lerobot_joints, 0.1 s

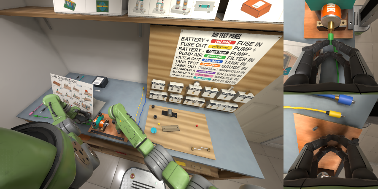R joints -56 15 38 50 134 128 -3, 365 219 32, 1 1 -100, -97 -23 -2, 0, tips 19 -3 145, 18 7 145, -18 4 145, -18 -5 145. L joints 59 18 54 15 80 -148 2, 367 515 49, 6 -53 -85, -100 2 -9, 3, tips 19 9 146, 18 -11 147, -18 -6 145, -18 6 145. Torso joints 762. Base. Camera 105 17 748, 66 15 -74, 23 -97 0
{"right_j1.pos": -55.7, "right_j2.pos": 14.5, "right_j3.pos": 37.9, "right_j4.pos": 50.3, "right_j5.pos": 134.2, "right_j6.pos": 127.5, "right_j7.pos": -3.2, "right_grip.pos": 0, "right_thumb_x.pos": 19.0, "right_thumb_y.pos": -2.6, "right_thumb_z.pos": 144.8, "right_index_x.pos": 18.4, "right_index_y.pos": 7.0, "right_index_z.pos": 144.9, "right_middle_x.pos": -18.4, "right_middle_y.pos": 4.5, "right_middle_z.pos": 145.1, "right_ring_x.pos": -18.4, "right_ring_y.pos": -5.2, "right_ring_z.pos": 145.2, "left_j1.pos": 58.8, "left_j2.pos": 18.0, "left_j3.pos": 54.1, "left_j4.pos": 15.4, "left_j5.pos": 80.4, "left_j6.pos": -147.5, "left_j7.pos": 2.1, "left_grip.pos": 3, "left_thumb_x.pos": 19.0, "left_thumb_y.pos": 8.9, "left_thumb_z.pos": 146.4, "left_index_x.pos": 18.4, "left_index_y.pos": -10.6, "left_index_z.pos": 147.1, "left_middle_x.pos": -18.4, "left_middle_y.pos": -6.0, "left_middle_z.pos": 145.5, "left_ring_x.pos": -18.4, "left_ring_y.pos": 6.2, "left_ring_z.pos": 145.3, "t1.pos": 761.8, "forward.pos": 0.0, "left.pos": 0.0, "turn_left.pos": 0.0}

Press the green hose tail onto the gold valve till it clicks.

{"right_j1.pos": -55.5, "right_j2.pos": 15.1, "right_j3.pos": 35.3, "right_j4.pos": 49.7, "right_j5.pos": 136.3, "right_j6.pos": 124.7, "right_j7.pos": -1.8, "right_grip.pos": 0, "right_thumb_x.pos": 18.7, "right_thumb_y.pos": 13.8, "right_thumb_z.pos": 135.9, "right_index_x.pos": 18.4, "right_index_y.pos": -18.1, "right_index_z.pos": 132.0, "right_middle_x.pos": -18.4, "right_middle_y.pos": -20.5, "right_middle_z.pos": 131.2, "right_ring_x.pos": -18.4, "right_ring_y.pos": 19.6, "right_ring_z.pos": 132.0, "left_j1.pos": 58.8, "left_j2.pos": 19.2, "left_j3.pos": 53.0, "left_j4.pos": 15.1, "left_j5.pos": 80.3, "left_j6.pos": -147.3, "left_j7.pos": 2.0, "left_grip.pos": 0, "left_thumb_x.pos": 18.9, "left_thumb_y.pos": 3.4, "left_thumb_z.pos": 144.5, "left_index_x.pos": 16.4, "left_index_y.pos": -2.3, "left_index_z.pos": 144.0, "left_middle_x.pos": -18.4, "left_middle_y.pos": -1.7, "left_middle_z.pos": 143.4, "left_ring_x.pos": -18.4, "left_ring_y.pos": 1.6, "left_ring_z.pos": 144.2, "t1.pos": 760.5, "forward.pos": 0.0, "left.pos": 0.0, "turn_left.pos": 0.0}
